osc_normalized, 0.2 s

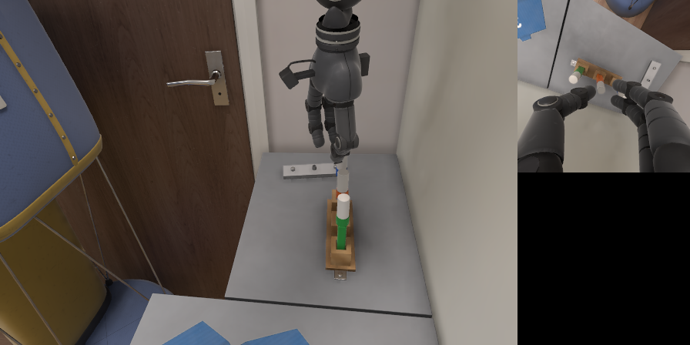R 749 77 230, -3 8 -100, -48 87 8, 27, tips 0 -25 177, 15 24 178, -15 24 178. Camera 821 -468 590, -29 74 -60, 95 30 -9

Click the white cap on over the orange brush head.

[-0.019, -0.005, 0.035, 0.000, 0.000, 0.000, 0.65, 0.000, 0.000, 0.000, 0.000, 0.000, 0.000, 0.000, 0.000, 0.000]
